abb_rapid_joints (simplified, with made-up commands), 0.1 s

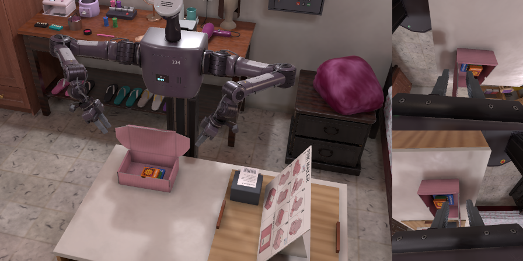R joints 123 76 -115 119 -68 32 48, 414 -217 183, 2 53 -85, -100 -3 -4, 33. L joints 111 78 -101 124 -68 27 55, 407 197 182, 5 -53 -85, 100 3 4, 33. Torso joints 729. Base. Camera 1872 487 1450, -76 -16 -63, -21 98 1
T_ROB_R: MoveAbsJ [123.4,76.5,-115.2,119.4,-67.7,31.7,48.0], v10, fine, tool0;
T_ROB_R: g_MoveTo 33.0;
T_ROB_L: MoveAbsJ [110.7,77.7,-100.8,123.6,-67.9,27.5,54.8], v10, fine, tool0;
T_ROB_L: g_MoveTo 32.7;
Set_torso [729.3];
Set_base [0.0,0.0,0.0];

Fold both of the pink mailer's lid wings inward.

T_ROB_R: MoveAbsJ [122.5,76.4,-115.3,119.6,-66.3,31.6,48.4], v40, fine, tool0;
T_ROB_L: MoveAbsJ [109.8,77.7,-101.0,123.7,-66.6,27.1,55.3], v40, fine, tool0;
